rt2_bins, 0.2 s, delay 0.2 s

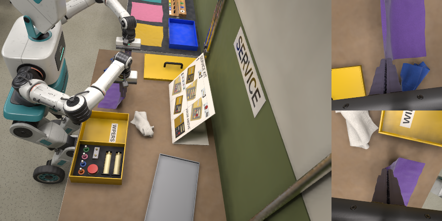R 452 -138 118, 0 13 -99, -100 2 0, 2. L 472 79 117, -1 -13 -99, -100 2 1, 2. Base. Camera 471 -1063 1131, 15 62 -77, 99 -8 13

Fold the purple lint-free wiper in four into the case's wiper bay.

0 129 128 127 128 128 128 255 130 128 128 128 128 128 252 128 128 128
